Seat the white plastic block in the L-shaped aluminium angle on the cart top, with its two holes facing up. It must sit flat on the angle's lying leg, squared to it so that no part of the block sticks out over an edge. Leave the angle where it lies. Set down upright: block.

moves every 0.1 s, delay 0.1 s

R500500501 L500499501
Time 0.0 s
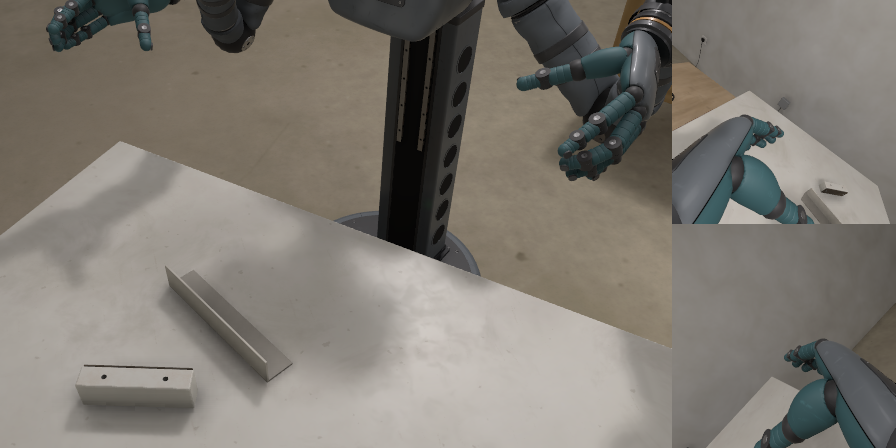C543 R424617462494525403401488503096t515488623i521606624m504606625r487607622l472604602e453662549 L555606404409538485482495598096t515512623i521394624m504394625r487393622l472396602e599648464

Lt500501499i500498499
Lt500508497i500491496m500495498r500498499
Lt499515492i500484491m500490494r500492495l499495497
Lt501520487i500479485m500482487r500485490l499489492
Lt501516487i500484488m500482486r500483488l498483485
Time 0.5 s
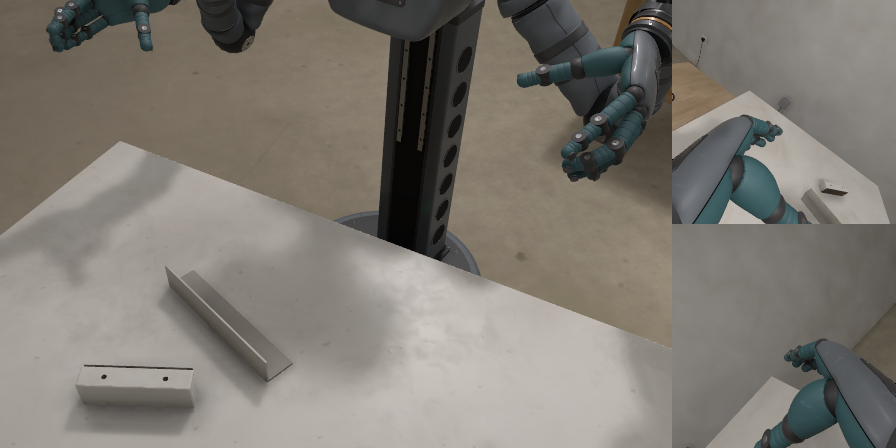C543 R424618462494526404401488503096t515488623i521606624m504606625r487607622l472604602e453662549 L555606403409538485481495598096t515520620i521388622m504389623r487390620l472394601e599648464

L500500502t500510491i500490490l499487488
Lm500493495r500492494
Li500498497m500497498r500494495l499496495
Lt500500499l499497496
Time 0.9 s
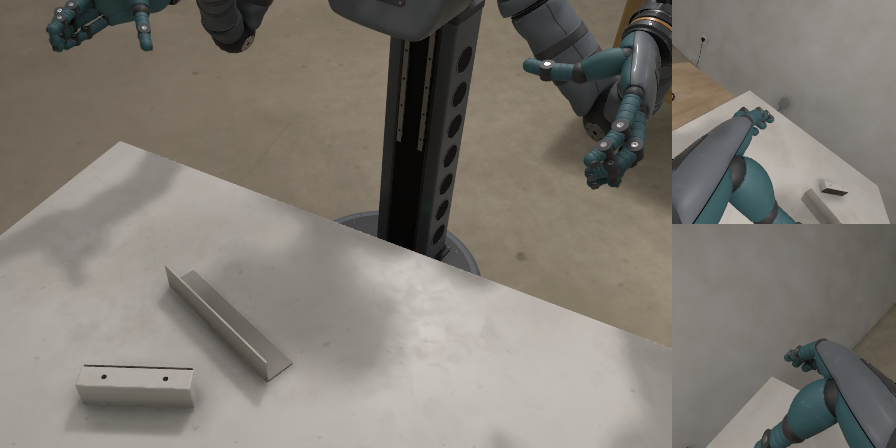C543 R424617462494526404401488503096t515488623i521606624m504606625r487607622l472604602e453662549 L555606404409538485481495598096t515536607i521371608m504371609r487373608l470378587e599648464

R500502502 L500502501
R500509502e500509500 L500509501e500509500
R500518501e500518500 L500517502e500518500
R500523501e501522500 L499521502e500522500
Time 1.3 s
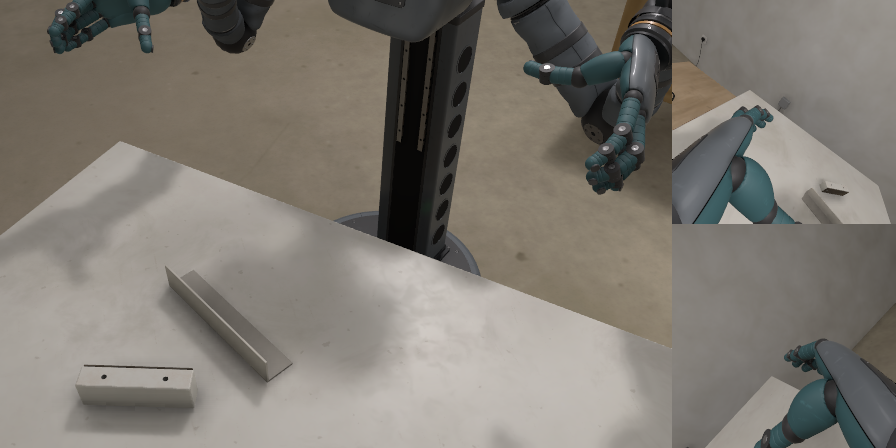C543 R424619462494525403401487503096t515488623i521606624m504606625r487607622l472604602e454663550 L555609404409538485481495598096t515536606i521370607m504369608r487369604l470377586e599650464

R499522501e501521501 L499521501e499522500
R499518502e499520499 L500518501e500519499
R500511502e497515496 L500511502e502513497
Re497506497 L500503502
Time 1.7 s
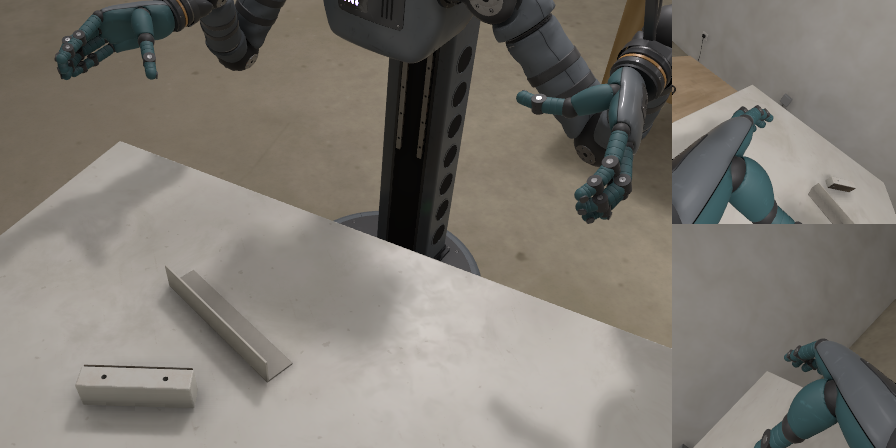C543 R424629462494526404401488503096t515488623i521606624m504606625r487607622l472604602e454673550 L555618404409538485481495598096t515536606i521370607m504369608r487369604l470377586e599659464

R500500501
hold
hold
L500500501
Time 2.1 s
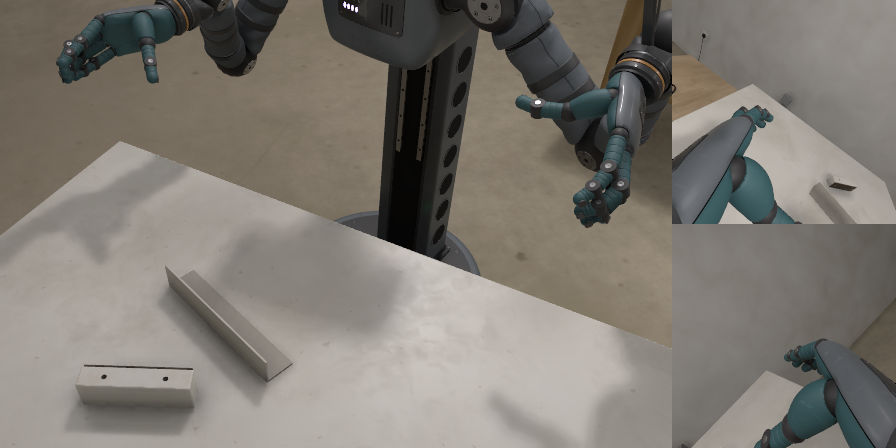C543 R424630462494526403401488503096t515488623i521606624m504606625r487607622l472604602e453674549 L555619404409538485482495598096t515536606i521370607m504369608r487369604l470377586e599660464

R500500501 L497501500499501499500t500495505i500505505m500505505r500505505l501503503
L490503498496503496500
L482505497493505493500i500505504m500505504r500505504
L475506495491507491500i500502501m500502500
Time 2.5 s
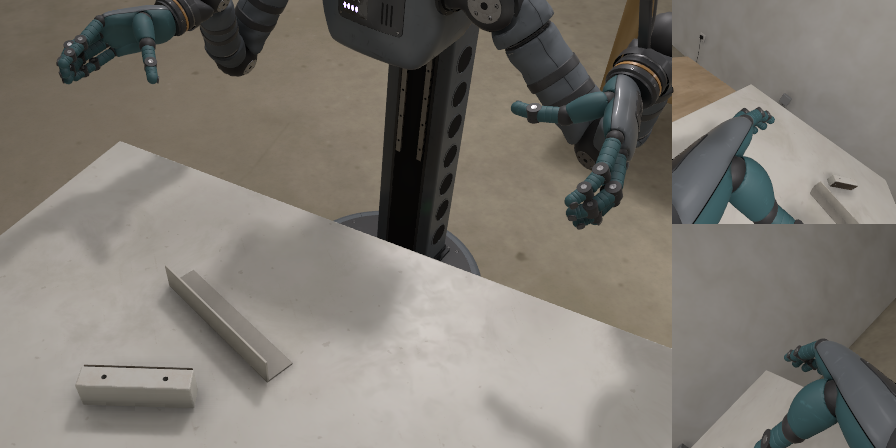C543 R424630462494526404401488503096t515488623i521606624m504606625r487607622l472604602e453674549 L553620403410541486483498599096t515533610i521374611m504373612r487372608l471381590e599660464

L471507494490508490500t500493504i500505503m500504501
L469509494489509489500t500499501i500500501m500501500
L469509494489510488500t500496502i500502501m500502501
L469509493489509488500t500503498i500498499m500499500
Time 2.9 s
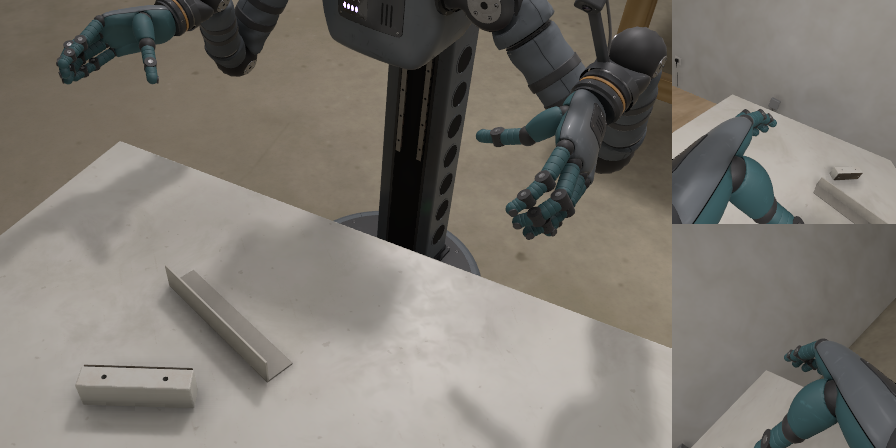C543 R424630462494526404401488503096t515488623i521606624m504606625r487607622l472604602e453674549 L541624400415553490497513599096t515528613i521378613m504377613r487375609l471382592e599659461

L468509493489509488500t500502499
L468509494489509488500
L468508494488509488500t500501500
L468508493488509489500
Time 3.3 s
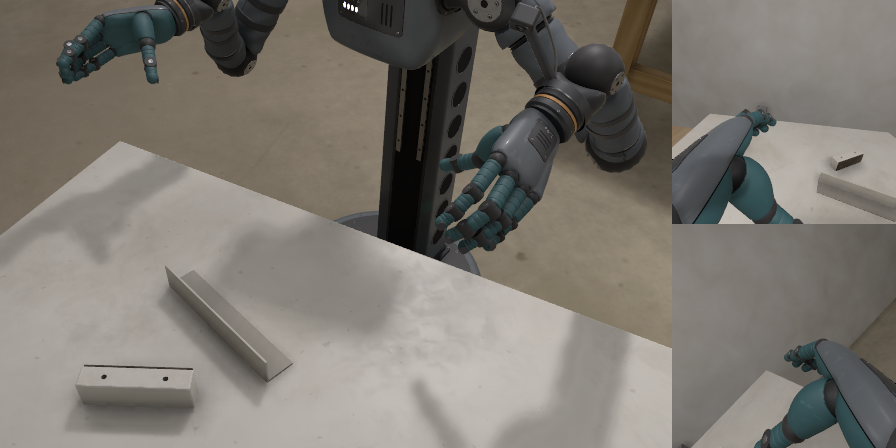C543 R424630462494526404401488503096t515488623i521606624m504606625r487607622l472604602e453674549 L527629396426567493515528595096t515530612i521376613m504376613r487375609l471382592e600653455

L468509493489509489500
L468510494489509488500
L469510494489509488500
L469509494489509489500
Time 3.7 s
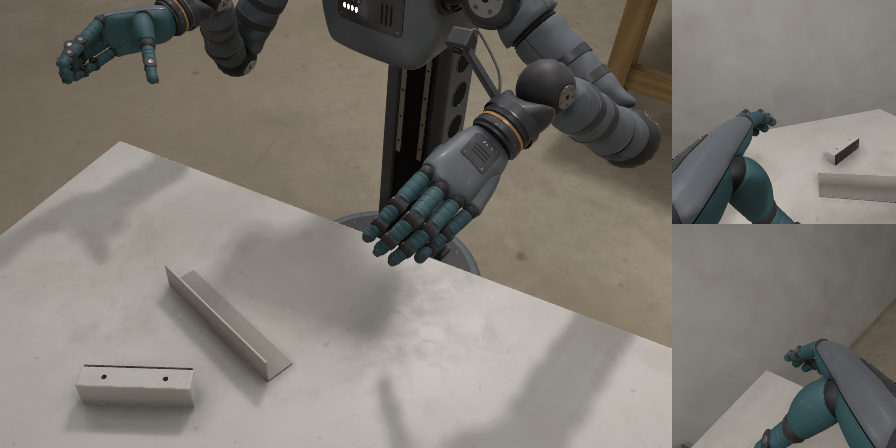C543 R424630462494526404401488503096t515488623i521606624m504606625r487607622l472604602e453674549 L513634392438578491535538585096t515530612i521376612m504376613r487375609l471382592e599644447

L468509493488510489500
L468510494488510489500
L468510494489509488500
L467510495489509488500
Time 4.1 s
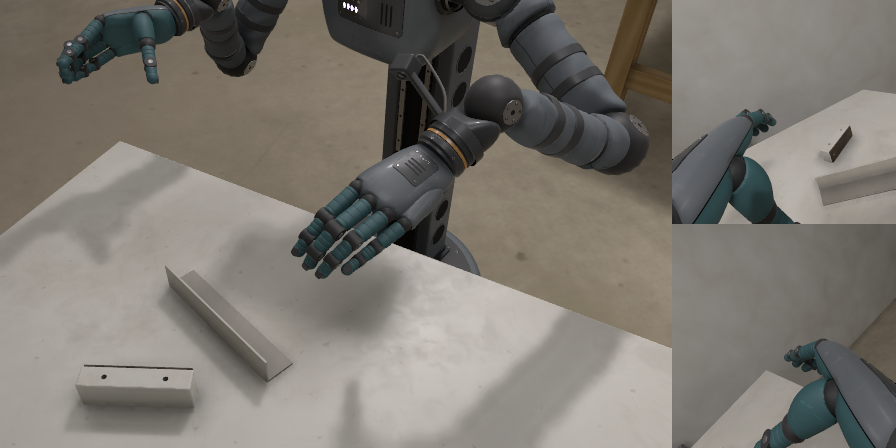C543 R424630462494526404401488503096t515488623i521606624m504606625r487607622l472604602e453674549 L500639388451586485555543572096t515530612i521376612m504376613r487375609l471382592e590641438

L467510495488510489500
L468510494488510489500
L469511494489509489500
L469511494489509488500
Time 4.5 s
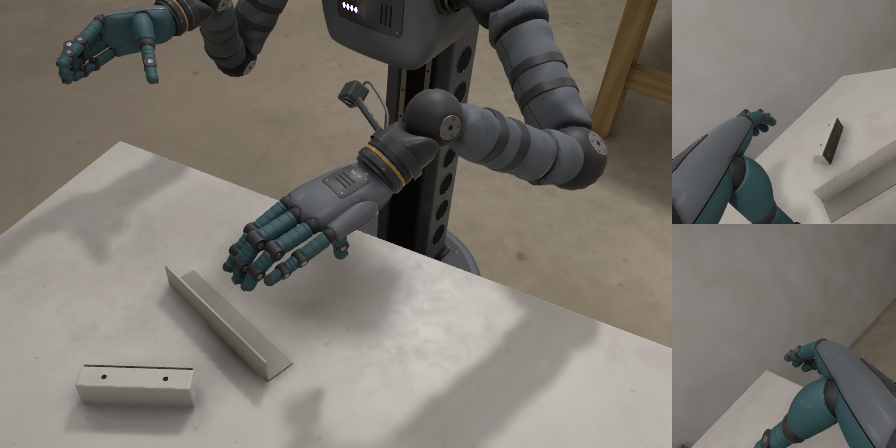C543 R424630462494526404401488503096t515488623i521606624m504606625r487607622l472604602e453674549 L486644385465591476572542555096t515530612i521376612m504376613r487375609l471382592e575642432

L469512494488509488500
L469512495488509489500
L469513495489510489500
L470513494489510489500
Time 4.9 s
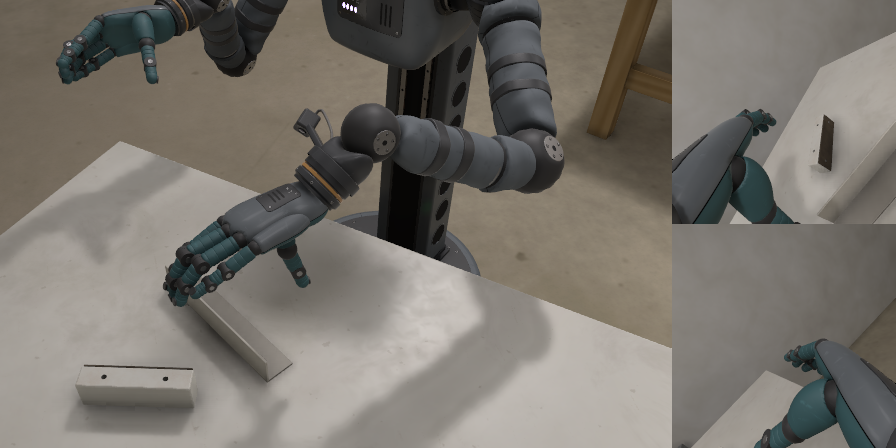C543 R424630462494526404401488503096t515488623i521606624m504606625r487607622l472604602e453674549 L473650381478591465586535537096t515530612i521376612m504376613r487375609l471382592e560640429

L471513494489509489500
L471514494488509488500
L471515493488510488500
L472515493489510489500
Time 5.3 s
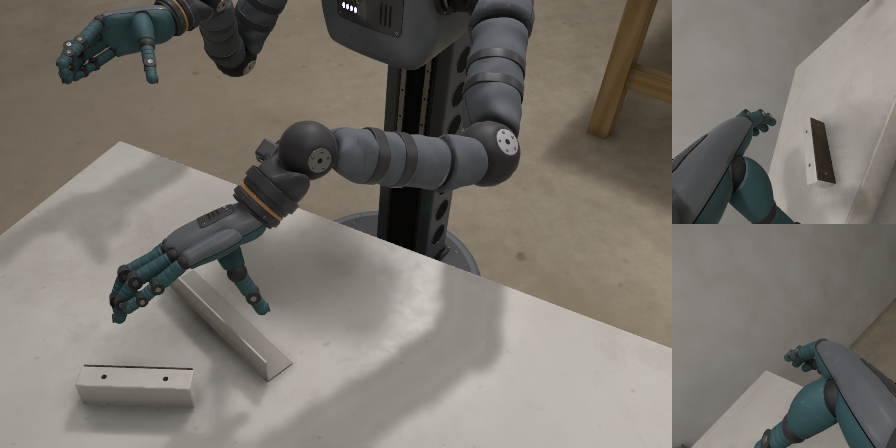C543 R424630462494526404401488503096t515488623i521606624m504606625r487607622l472604602e453674549 L460656377489588453596522519096t515530612i521376612m504376613r487375609l471382592e546637429

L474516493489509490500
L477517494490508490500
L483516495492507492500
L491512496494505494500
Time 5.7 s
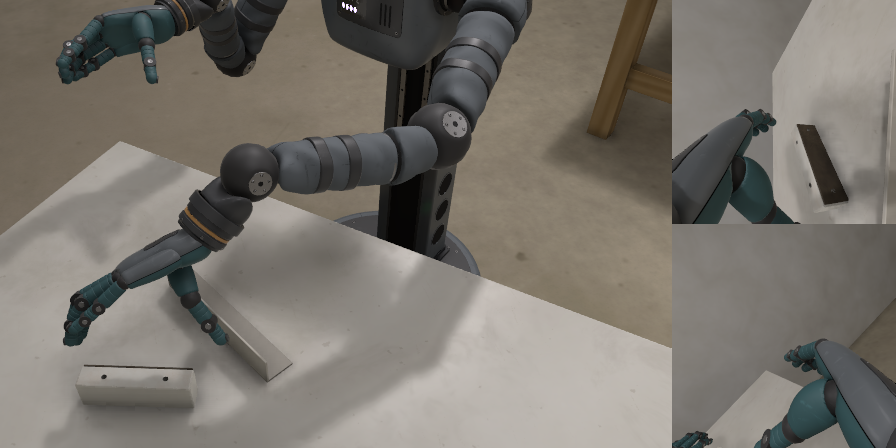C543 R423630462494526404401488503096t515488623i521606624m504606625r487607622l472604602e453674549 L448663373497580441600506503096t515530612i521376612m504376613r487375609l471382592e531632432

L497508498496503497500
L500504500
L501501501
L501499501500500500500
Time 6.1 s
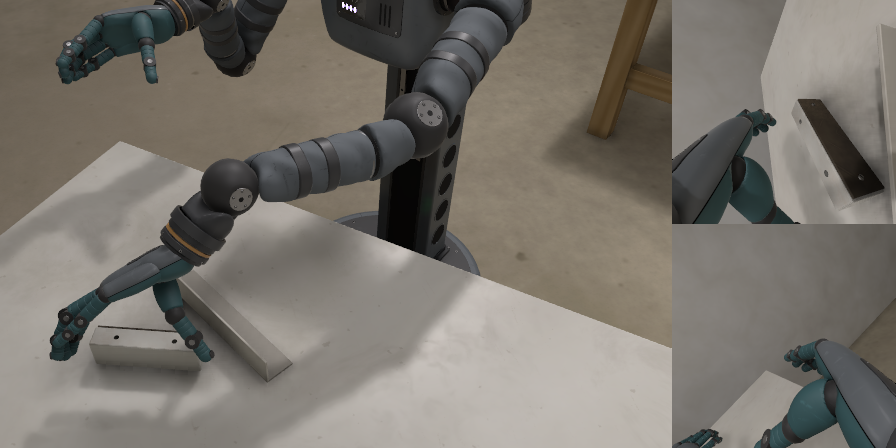C543 R423630462494525403401488503096t515488623i521606624m504606625r487607622l472604602e453674549 L445667371498577436600500497096t515530612i521376612m504376613r487375609l471382592e526631434

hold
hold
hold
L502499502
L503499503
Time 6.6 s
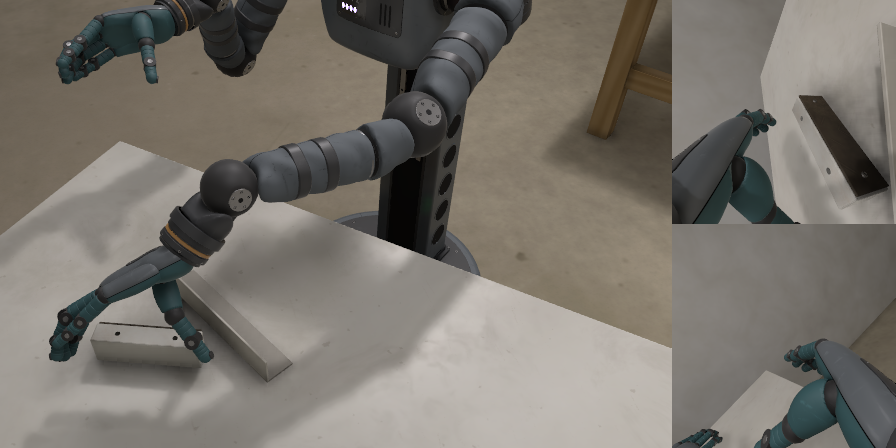C543 R423630462494525403401488503096t515488623i521606624m504606625r487607622l472604602e453674549 L445667371498577436600500497096t515530612i521376612m504376613r487375609l471382592e525631435

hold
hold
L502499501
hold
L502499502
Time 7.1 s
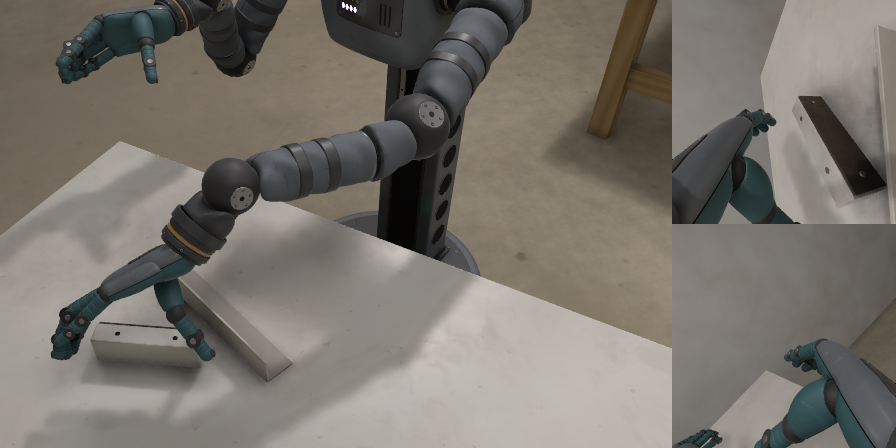C543 R423630462494525403401488503096t515488623i521606624m504606625r487607622l472604602e453674549 L445667371498577436600500497096t515530612i521376612m504376613r487375609l471382592e526631434

L502499510500501500500
L502499521500502500500
L502501529500503500500
L502504532500503500500
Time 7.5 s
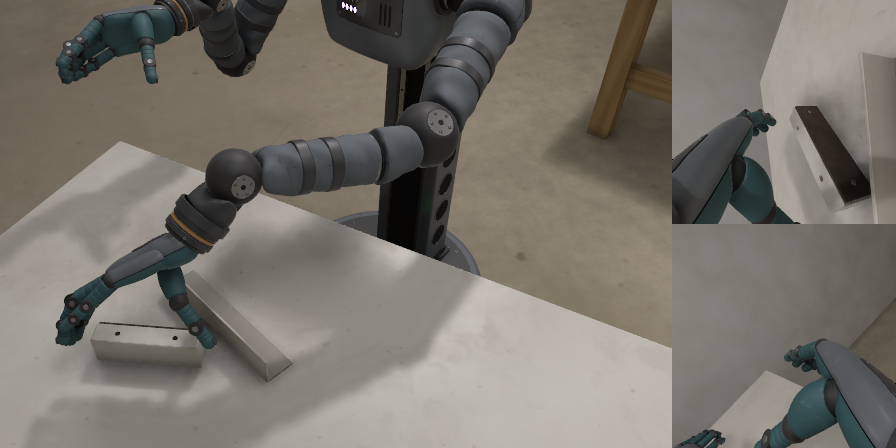C543 R423630462494525403401488503096t515488623i521606624m504606625r487607622l472604602e453674549 L445667377497577436600500495096t515530612i521376612m504376613r487375609l471382592e529634433

L501510522500503500500
L501515508
L501515500
L500512498
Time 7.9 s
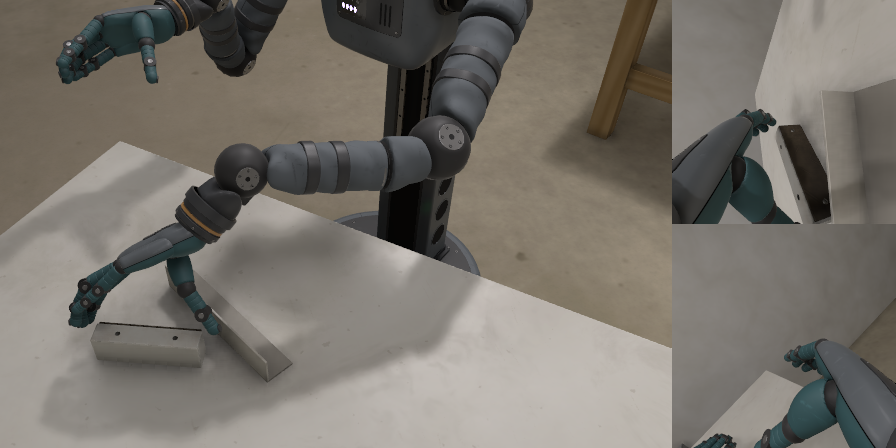C543 R423630462494526403401488503096t515488623i521606624m504606625r487607622l472604602e453674549 L445672384495577436600500492096t515530612i521376612m504376613r487375609l471382592e534639433

L500506498
L501502500
hold
hold
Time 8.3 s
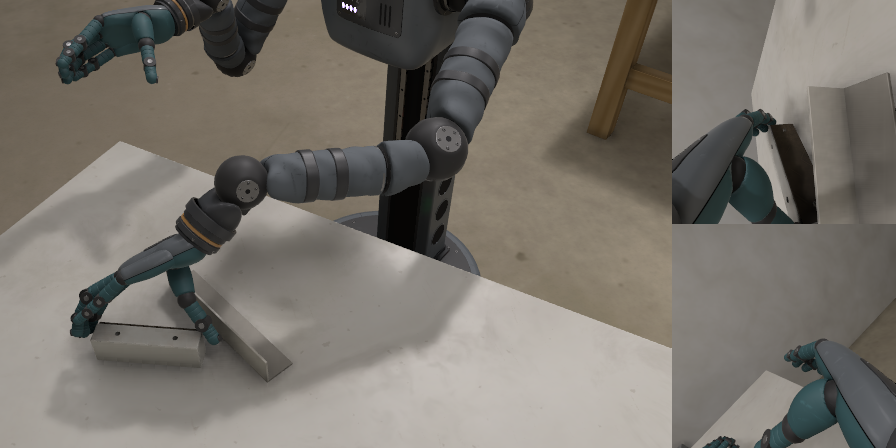C543 R423630462494525403401488503096t515488623i521606624m504606625r487607622l472604602e453674549 L445675384495577436600500492096t515530612i521376612m504376613r487375609l471382592e533640434

hold
hold
hold
L500499500
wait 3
L501500501500500501500t500495503i500506504m500504503r500505504l501505505
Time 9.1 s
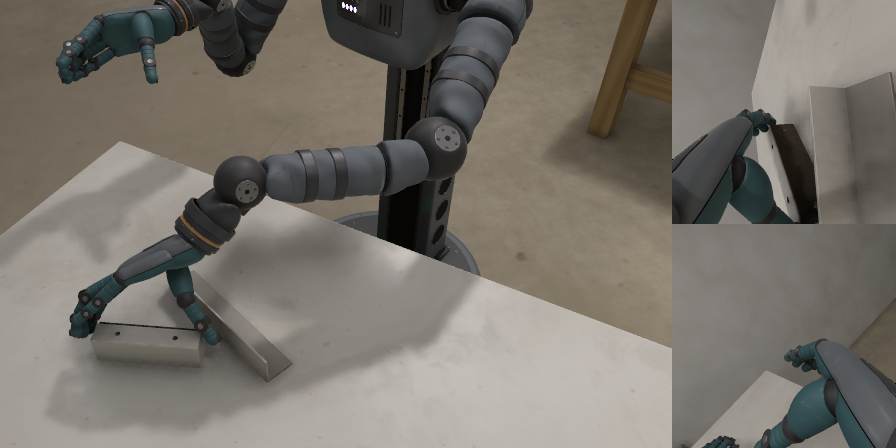C543 R423630462494525403401488503096t515488623i521606624m504606625r487607622l472604602e453674549 L445674383495577436600500492096t515530612i521376612m504376613r487375609l471382592e533640434

hold
L501501501t500497502i500506504m500504504r500505504l500505504
L501502501t500502499i500500499m500504504r500505504l500505504
L501503501m500505504r500505504l500508505
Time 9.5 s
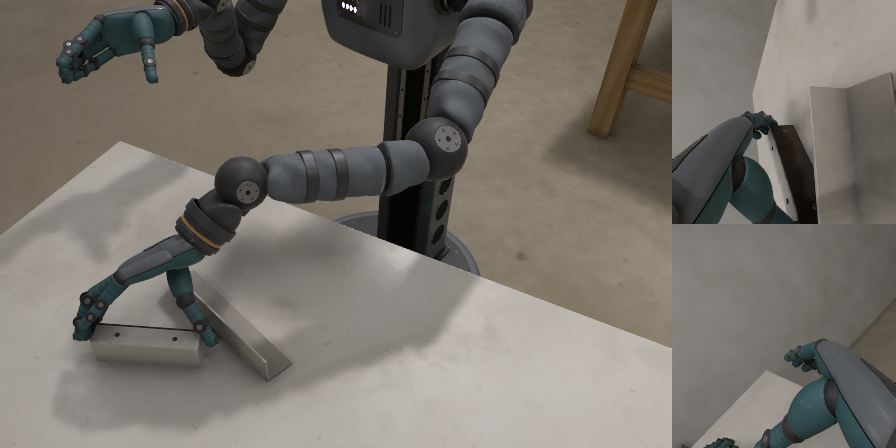C543 R424630462494525403401488503096t515488623i521606624m504606625r487607622l472604602e453674549 L445675383494577436600501492096t514529613i521380615m504380617r487380614l472390598e533640434

Li500499499m500506503r500506504l500508505
Lt502487507i500507504m500504501r500503502l499496497
Lt503472512i500515507m500507501
Lt504460512i499520507m500512501
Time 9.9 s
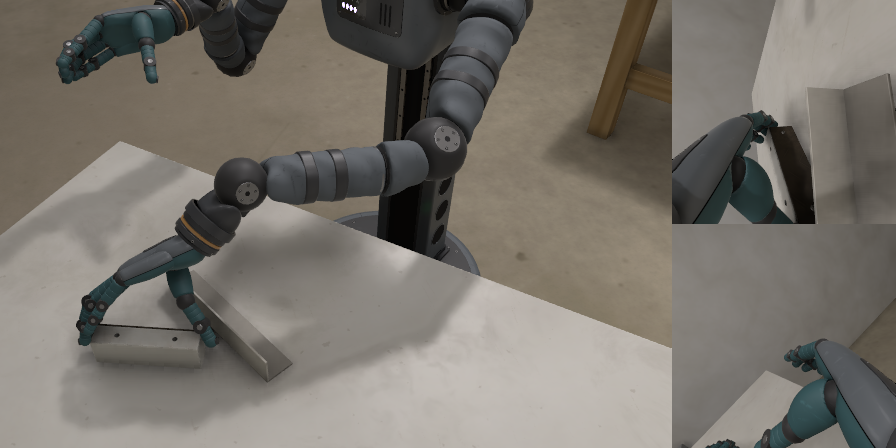C543 R424630462494525403401488503096t515488623i521606624m504606625r487607622l472604602e453674549 L445675384494577436600500491096t513528614i521381616m504382619r488386618l472393600e533640434

L501502500
Lt504462508i499524508m501518504r500503501l500502501
Li499526509
L501500501t504466508m501519505
